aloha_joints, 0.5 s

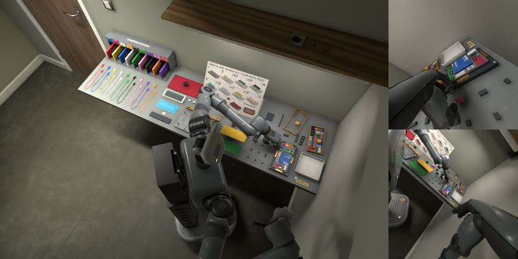R joints 95 142 -62 125 -44 91 144, 276 -317 1179, -4 -24 -97, 65 73 -21, 96, tips 17 -13 122, 29 106 123, 6 107 125, -18 107 121. L joints 18 69 -40 134 40 -57 38, 485 163 822, 0 0 -100, -88 48 0, 9, tips 17 -28 107, 26 -64 109, 6 -43 75, -13 -40 66. Torso joints 579. Base. Camera 14 -427 2304, 2 48 -88, 98 -20 -8
[0.316, 1.205, -0.703, 2.337, 0.695, -1.003, 0.656, 0.10, 0.017, -0.028, 0.107, 0.026, -0.064, 0.109, 0.006, -0.043, 0.075, -0.013, -0.040, 0.066, 1.664, 2.472, -1.080, 2.178, -0.774, 1.592, 2.507, 1.00, 0.017, -0.013, 0.122, 0.029, 0.106, 0.123, 0.006, 0.107, 0.125, -0.018, 0.107, 0.121, 0.579, 0.000, 0.000, 0.000]

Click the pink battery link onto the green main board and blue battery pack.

[0.308, 1.188, -0.719, 2.320, 0.670, -0.993, 0.654, 0.10, 0.017, -0.028, 0.107, 0.026, -0.064, 0.108, 0.006, -0.044, 0.075, -0.013, -0.040, 0.066, 1.664, 2.471, -1.080, 2.177, -0.774, 1.592, 2.507, 1.00, 0.017, -0.013, 0.122, 0.029, 0.106, 0.124, 0.006, 0.107, 0.125, -0.018, 0.107, 0.121, 0.579, 0.000, 0.000, 0.000]
